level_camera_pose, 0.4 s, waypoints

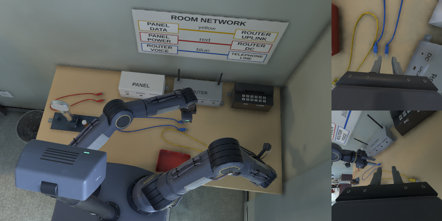R 274 1291 385, -34 59 73, 75 64 -16, 29. L 78 1405 551, 0 100 0, -3 0 100, 29. Base. Camera 1471, -1 92 39, 100 1 0
R568823346466559573575564484029 L520851388500600500497500600029 B500500500

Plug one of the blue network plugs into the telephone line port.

L519864387
